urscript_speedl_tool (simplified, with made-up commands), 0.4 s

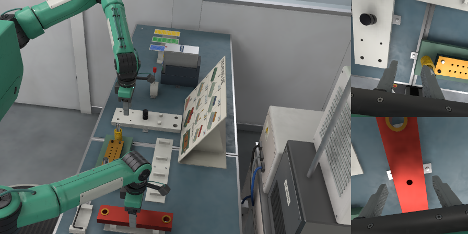R -55 994 721, 0 100 -1, -9 -1 -100, 78. L -123 918 1154, 1 100 1, -9 1 -100, 41. Base. Camera 1070, 5 63 77, 100 -7 0

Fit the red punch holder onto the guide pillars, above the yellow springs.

right: speedl(in_tool([0.000, -0.001, 0.000, 0.00, 0.00, 0.00]), a=5)
right: rq_move(74)
left: speedl(in_tool([0.103, -0.196, 0.058, -0.01, -0.01, 0.00]), a=5)
left: rq_move(159)
set_base([0.000, 0.000, 0.000])
